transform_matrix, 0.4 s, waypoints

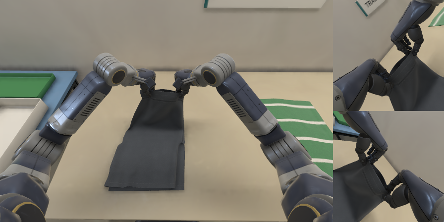R 554 -53 987, 7 9 -99, 89 45 10, 0, tips 17 32 124, 20 48 125, 7 46 125, -13 47 122, -27 49 110. L 554 65 989, 7 -10 -99, -89 45 -11, 0, tips 15 -35 124, 20 -49 125, 2 -47 125, -13 -47 122, -28 -49 109. Base. Head 0 52. Camera 110 0 1436, 61 0 -79, 0 -100 0
right matrix: -0.460 0.886 0.067 0.554 0.887 0.454 0.089 -0.053 0.048 0.101 -0.994 0.987; gripper: 0.000; thumb: 0.017 0.032 0.124; index: 0.020 0.048 0.125; middle: 0.007 0.046 0.125; ring: -0.013 0.047 0.122; little: -0.027 0.049 0.110
left matrix: -0.459 -0.886 0.070 0.554 -0.887 0.452 -0.097 0.065 0.054 -0.106 -0.993 0.989; gripper: 0.000; thumb: 0.015 -0.035 0.124; index: 0.020 -0.049 0.125; middle: 0.002 -0.047 0.125; ring: -0.013 -0.047 0.122; little: -0.028 -0.049 0.109
base: 0.000 0.000 0.000
head: 0.000 0.907

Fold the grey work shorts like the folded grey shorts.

right matrix: -0.460 0.885 0.067 0.556 0.887 0.454 0.088 -0.054 0.048 0.100 -0.994 0.986; thumb: 0.019 0.062 0.111; index: 0.019 0.031 0.117; middle: 0.005 0.038 0.121
left matrix: -0.459 -0.886 0.068 0.556 -0.887 0.453 -0.096 0.065 0.054 -0.104 -0.993 0.988; thumb: 0.018 -0.065 0.111; index: 0.019 -0.030 0.116; middle: 0.005 -0.038 0.120
base: -0.010 0.000 0.000
head: 0.002 0.907
